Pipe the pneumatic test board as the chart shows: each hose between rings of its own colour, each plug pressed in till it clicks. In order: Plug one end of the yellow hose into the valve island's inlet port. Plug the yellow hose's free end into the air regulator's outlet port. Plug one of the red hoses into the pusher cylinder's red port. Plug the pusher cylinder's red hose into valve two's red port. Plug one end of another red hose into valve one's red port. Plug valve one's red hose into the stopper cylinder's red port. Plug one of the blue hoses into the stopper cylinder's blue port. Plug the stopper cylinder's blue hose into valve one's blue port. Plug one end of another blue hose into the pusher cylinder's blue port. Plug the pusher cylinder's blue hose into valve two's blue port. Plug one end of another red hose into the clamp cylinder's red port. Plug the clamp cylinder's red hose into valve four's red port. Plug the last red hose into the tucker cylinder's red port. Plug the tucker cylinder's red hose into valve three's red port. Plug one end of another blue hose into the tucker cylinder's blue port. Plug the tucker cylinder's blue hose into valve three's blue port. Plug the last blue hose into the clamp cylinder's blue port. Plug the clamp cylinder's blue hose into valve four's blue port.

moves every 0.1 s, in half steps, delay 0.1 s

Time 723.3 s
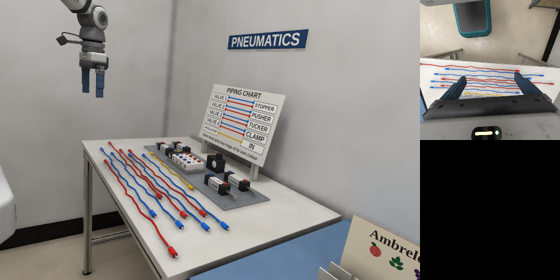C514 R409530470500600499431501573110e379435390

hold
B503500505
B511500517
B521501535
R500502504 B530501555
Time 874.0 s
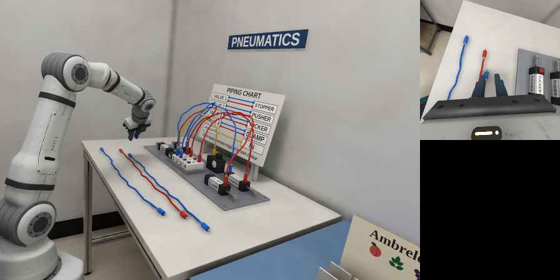C514 R419585551469581550568483571020e405512438

R445526528508526537500
R471542517507522531500
R491548508506516522500
R498540501
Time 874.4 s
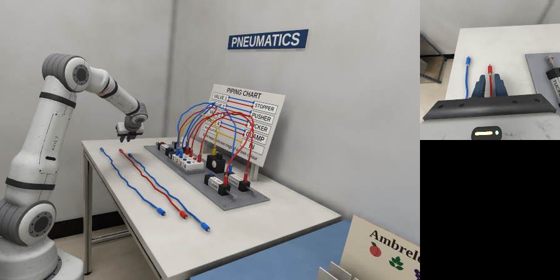C514 R410590556460570560581497558020e404513440

R499526498
hold
R500502500
hold
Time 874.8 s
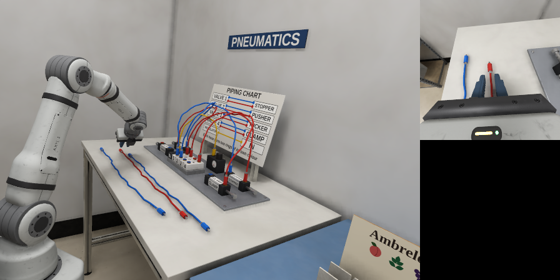C514 R409596557459567562583500555020e405514442

hold
R491506512
R481514527500498500500
R472522540498496501500
R472524542
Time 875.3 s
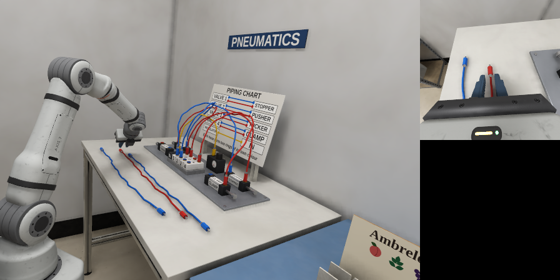C514 R407599561459567561583500556020e405515445

R476528535
R484530524
R489526513
R494520506
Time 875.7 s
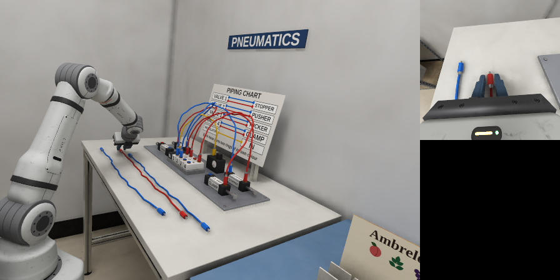C514 R403604567458567561582500557020e405519453

R499510503
hold
hold
R500500500500500500480
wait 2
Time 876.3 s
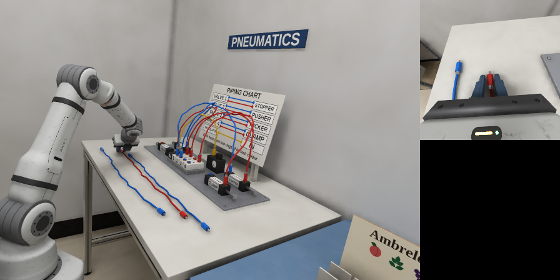C514 R402607568458567561582500557020e405520455

hold
hold
hold
R500496500
R500474500499498498500
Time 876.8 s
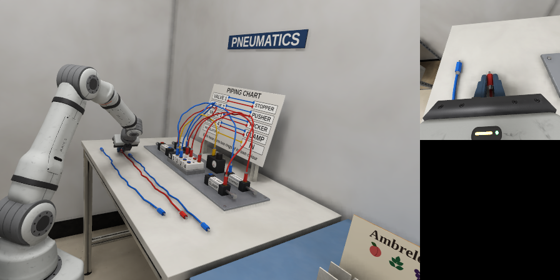C514 R402607568458567561582500557013e405520455

R499450498498494492500
R496436498492486479500
R496434498487478466500
R494434497485474458500
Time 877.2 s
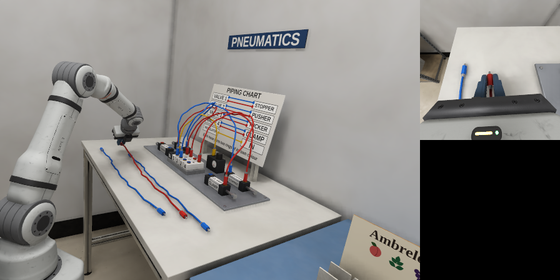C514 R402598568460572557579496561013e404518452

R490434494486476457500
R489444497485476458500
R497456502485474458500
R520474518485474458500
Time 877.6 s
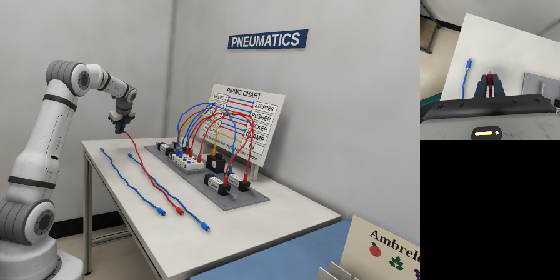C514 R400583567478589539560480578013e400517452

R543484533485476458500
R554492540485476458500
R557492541484474456500
R557492538485474455500
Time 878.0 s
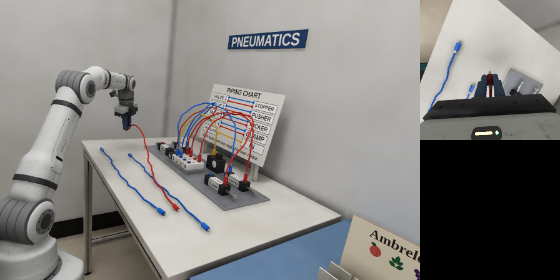C514 R408580573498596527540476588013e399524464

R559498537486474457500
R559502533486474457500
R562506531485474458500
R564512525485476458500
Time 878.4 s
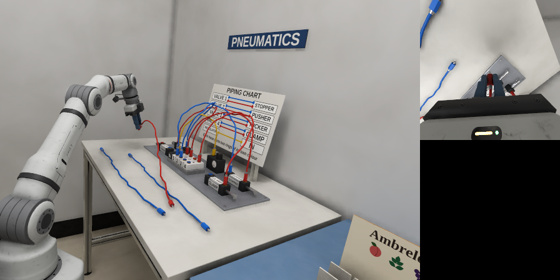C514 R422579581528594517510479597013e398536478

R563518521486476457500
R562520519486474457500
R563522516485474458500
R562522515489480465500
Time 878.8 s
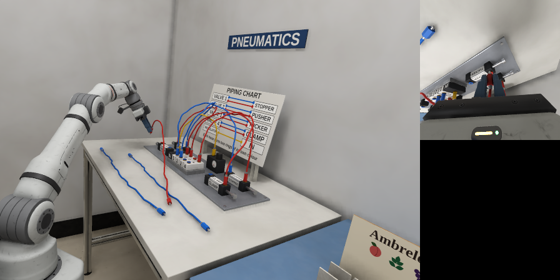C514 R436583586553584514487491599013e398543485

R556520513492486475500
R547518512496492486500
R533514508
R515506503
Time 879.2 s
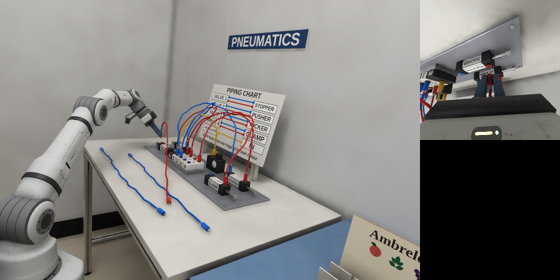C514 R448587589564575515477500597013e400546487

hold
R500500500
hold
hold
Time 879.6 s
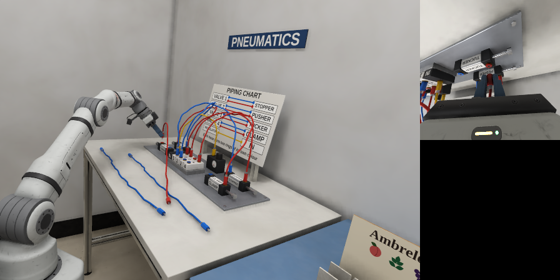C514 R449587589564575515477499597013e401547487

hold
hold
hold
hold
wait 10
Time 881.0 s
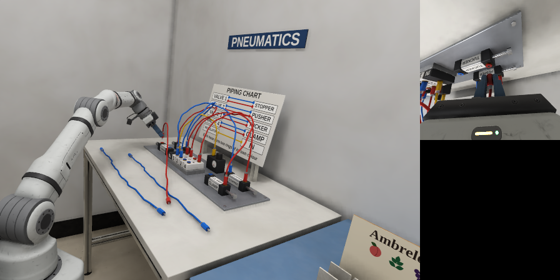C514 R449588589564575515477499597013e401547487

hold
hold
hold
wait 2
R502506499
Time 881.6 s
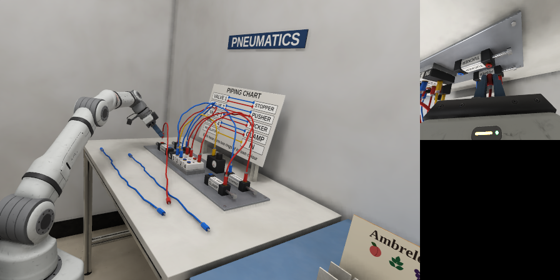C514 R449588589564575515477499597013e401547487

R501512497499500498500
R501514497
R500510500
R500512500
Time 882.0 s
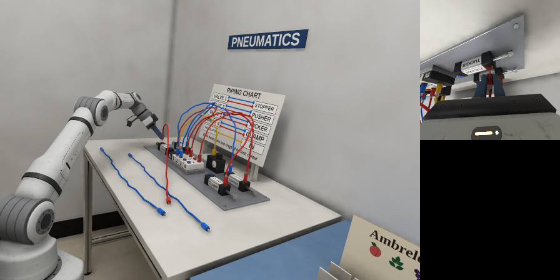C514 R449590589565575515477500597013e401546487

R500516500
R500520500
R499526498
R499534498
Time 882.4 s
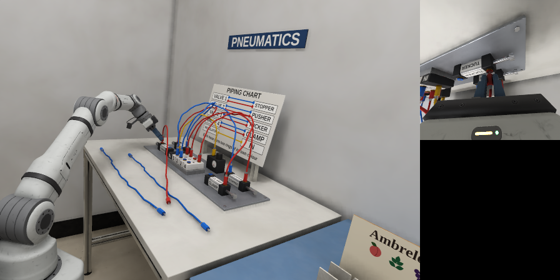C514 R449592589565574516477499597013e401546487

R500538500
R500536500
hold
R499520498
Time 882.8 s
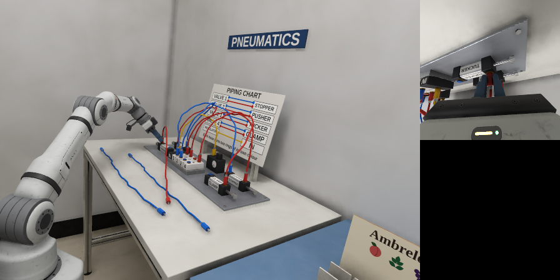C514 R449594589566573517477499597013e401546487

R499510498
R499504498
R499498498
hold
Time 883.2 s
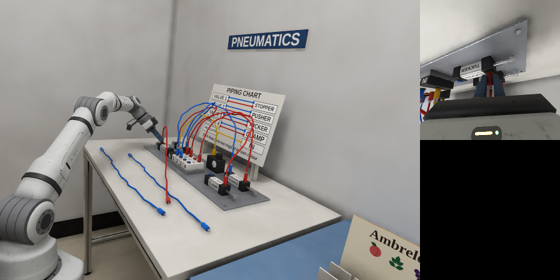C514 R449594589565574516477500597013e401546487

hold
hold
hold
hold
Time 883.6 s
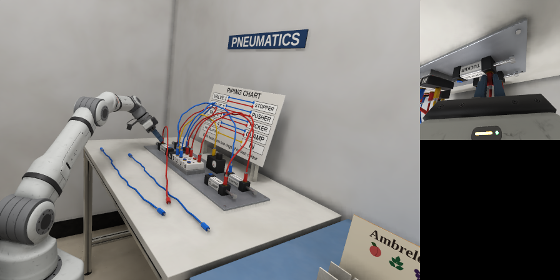C514 R449594589565575515477500597013e401547487

R499498498498500501510
R499498498498500501507
hold
hold
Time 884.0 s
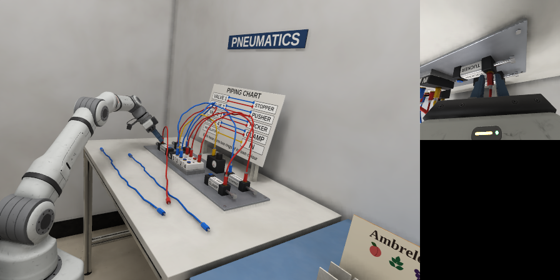C514 R449594589565575515477500597023e401547487

R497496499
R484488496
R469476490500498500500
R450464478493492504500
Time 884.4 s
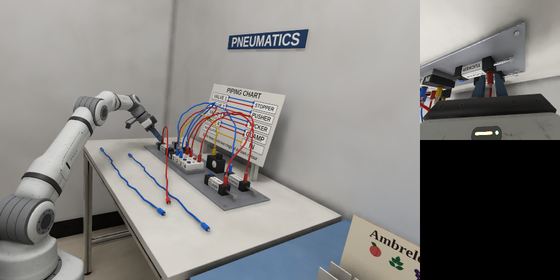C514 R447592588564575515477501597020e400546487

R444458464483486510500
R473470430472478516500
R509486402467472519500
R532492388467472522500
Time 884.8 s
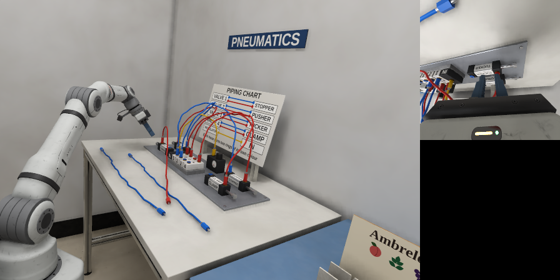C514 R438586580558581512467510594020e398538480

R536498388464472521500
R539502389464470521500
R541500388464470521500
R541498388464472521500
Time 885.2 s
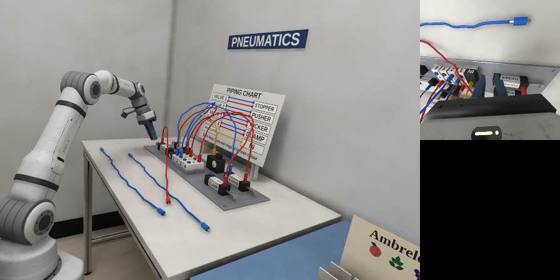C514 R446585553541591500442526577020e403525464

R542500390464472521500
R541500388464470521500
R539500389463470520500
R539500389463470520500
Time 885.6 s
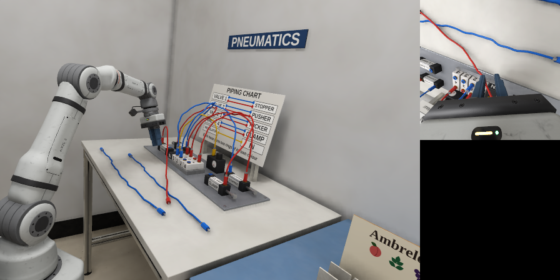C514 R455585529528594483422533554020e407519452

R541500388464470521500
R542498387464472521500
R541498388463472520500
R539500389461470521500
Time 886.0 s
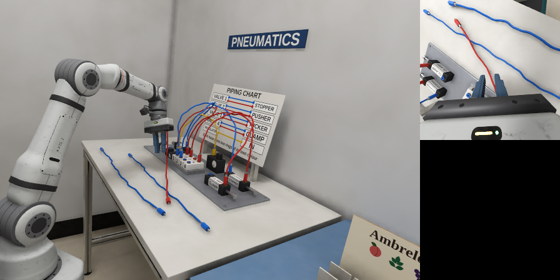C514 R463584504519591463408530527020e410515444

R541500388463470520500
R543500389463470520500
R541500388463470520500
R540504391463470520500
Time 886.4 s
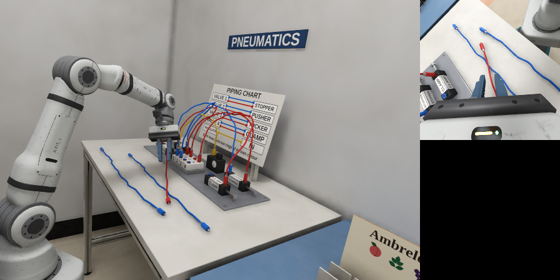C514 R471585480516581444402518498020e412514438

R537510397465472519500
R527530431470476516500
R513546467478482510500
R506548490487490505500
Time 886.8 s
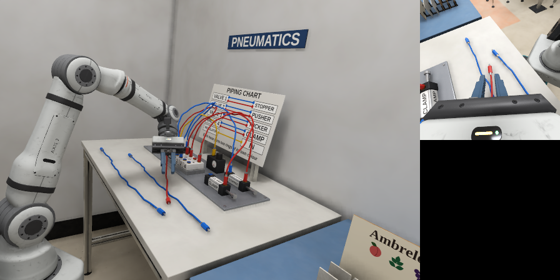C514 R476588463517570431402503479020e413513435

R502536496
R502518499500500500500
R500506500
hold
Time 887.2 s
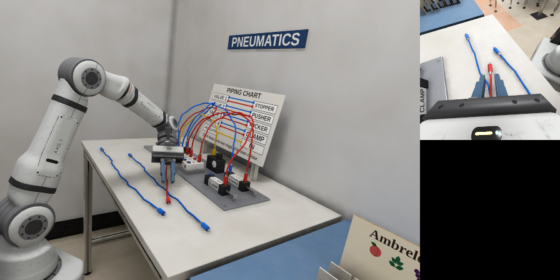C514 R477595462518567428403499475020e416514438

hold
R504506486
R508514470
R511520456501500497500
R513524451
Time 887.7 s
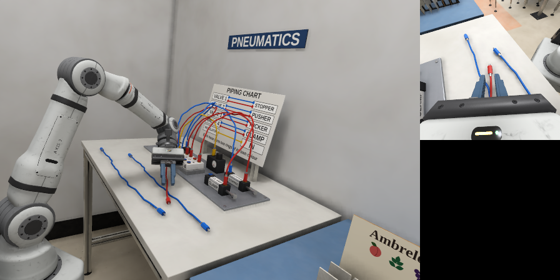C514 R478597459518567428403499475020e416514437

R511528459
R508530474
R504526486
R502518492
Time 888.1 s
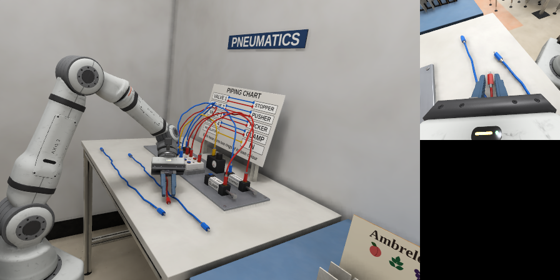C514 R480603450519567428403500475020e416513434

R502510496
hold
hold
hold
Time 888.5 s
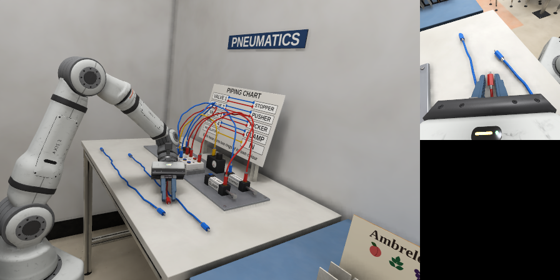C514 R480606449519567428403500475020e417514434

R500500500500500500480
hold
hold
hold
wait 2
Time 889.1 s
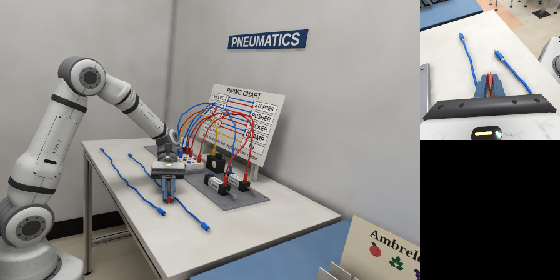C514 R480606449519567428403500475013e417514434

R498486501502500499500
R499460505503502498500
R501438518515506498500
R506426534531512498500
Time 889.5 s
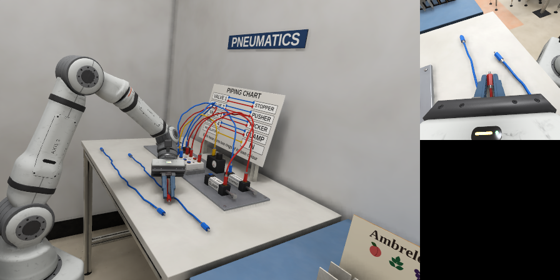C514 R480602450519568429403501475013e416513433

R508418542545516497500
R508416544549516497500
R506416545551516496500
R507416547550516494500
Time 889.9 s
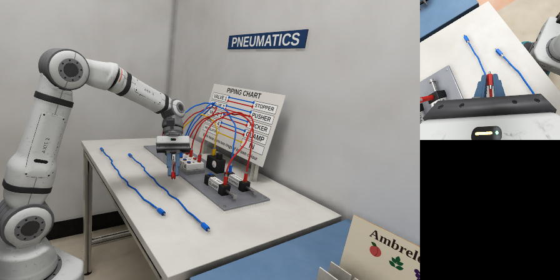C514 R482587457515583446401508485013e409509424

R509416546548518495500
R508416544549518497500
R508416544551516496500
R506416545550516494500
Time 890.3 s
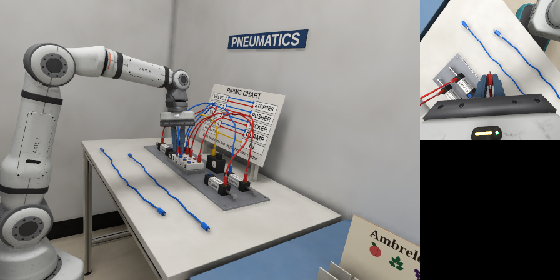C514 R484567468514597482401515505013e405508418

R507416547548518495500
R509416546549518497500
R509414546551516496500
R506414545550516494500
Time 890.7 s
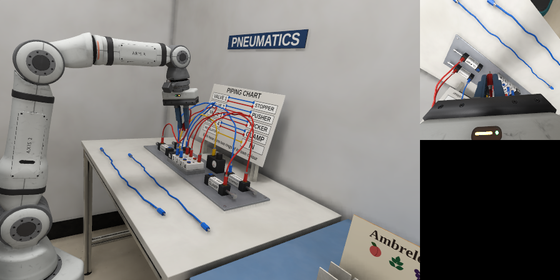C514 R485551477517598512403515521013e401507414

R505416548550516494500
R507420552551516496500
R510442564545516497500
R508476581533512497500
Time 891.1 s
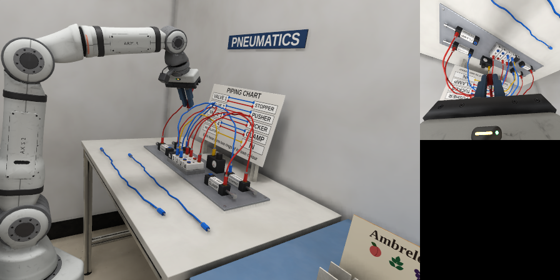C514 R487532487525586544408508537013e397507411

R506526585521506497500
R504578570511502498500
R500610551
R501622541
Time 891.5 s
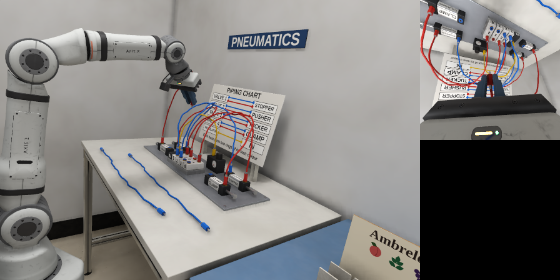C514 R488534505531574560411501545013e399507412

R499624538500500500500
R498624536
R504618542
R515608554
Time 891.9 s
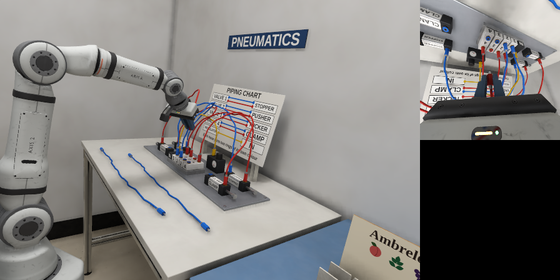C514 R488561514531574560411500545013e402507416

R521590560
R524568556
R522544545500500500500
R517528532
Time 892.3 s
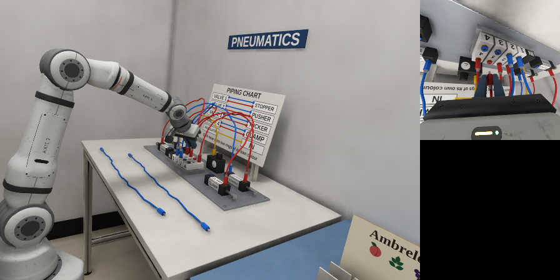C514 R493581526531574560411500545013e412510427

R508516518
R502504508
R501500502
hold
